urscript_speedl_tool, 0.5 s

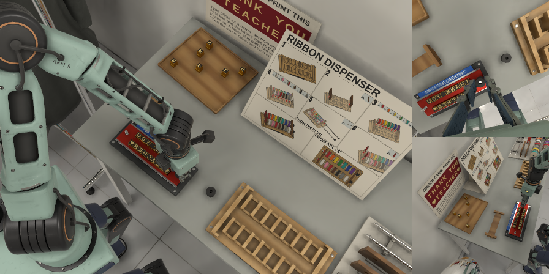R -40 1067 352, 1 100 1, 62 0 -78, 26. Camera 1129, 3 92 39, 100 -3 0

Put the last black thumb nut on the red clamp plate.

speedl(in_tool([0.000, 0.000, -0.018, 0.00, 0.00, 0.00]), a=5)
rq_move(192)
